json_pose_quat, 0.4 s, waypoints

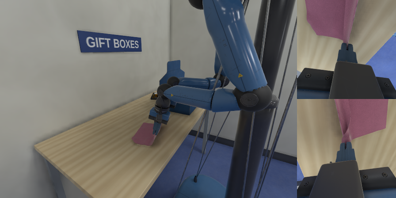R 333 13 86, 22 6 -97, 94 25 22, 2. L 279 214 86, 21 6 -98, -94 -25 -22, 2. Base. Camera -65 743 471, 56 -77 -31, -82 -57 -4
{"right": {"position": [0.333, 0.013, 0.086], "rotation": [0.069, 0.604, 0.789, 0.089], "gripper": 0.002}, "left": {"position": [0.279, 0.214, 0.086], "rotation": [0.090, -0.788, 0.606, -0.066], "gripper": 0.002}, "base": [0.000, 0.000, 0.000]}

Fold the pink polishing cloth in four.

{"right": {"position": [0.275, -0.004, 0.030], "rotation": [0.058, 0.606, 0.790, 0.072], "gripper": 0.005}, "left": {"position": [0.220, 0.199, 0.031], "rotation": [0.072, -0.790, 0.607, -0.055], "gripper": 0.000}}
